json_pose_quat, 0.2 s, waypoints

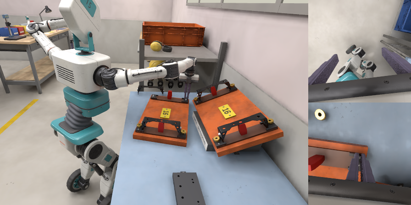R 566 -427 910, 0 -1 -100, 45 -89 1, 6. L 270 331 1109, 0 0 -100, 87 -50 0, 128. Base. Camera -540 -957 1497, 71 52 -47, 61 -79 4
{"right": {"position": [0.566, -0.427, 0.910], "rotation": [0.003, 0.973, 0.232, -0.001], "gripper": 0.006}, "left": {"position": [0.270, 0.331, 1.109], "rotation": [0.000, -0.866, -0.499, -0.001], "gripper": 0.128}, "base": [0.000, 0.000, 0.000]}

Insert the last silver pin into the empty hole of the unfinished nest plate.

{"right": {"position": [0.566, -0.427, 0.907], "rotation": [0.003, 0.973, 0.233, -0.002], "gripper": 0.000}}
